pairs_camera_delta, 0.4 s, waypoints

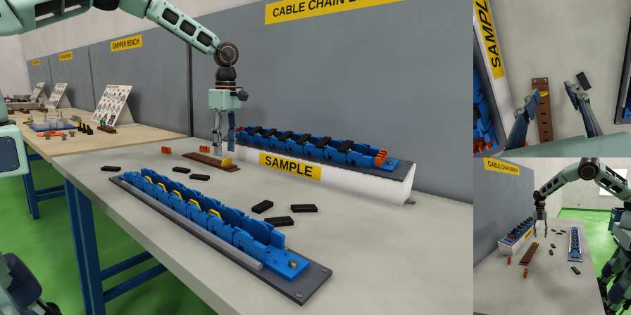R -38 -34 865, -2 96 26, -55 21 -81, 62. Base. Camera 282, 2 -96 -26

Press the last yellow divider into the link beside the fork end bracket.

position x=+1 y=+0 z=+50 rotation rx=+0.2 ry=+10.4 rz=+2.7 | base forward=+0 left=+0 turn_left=+0.0
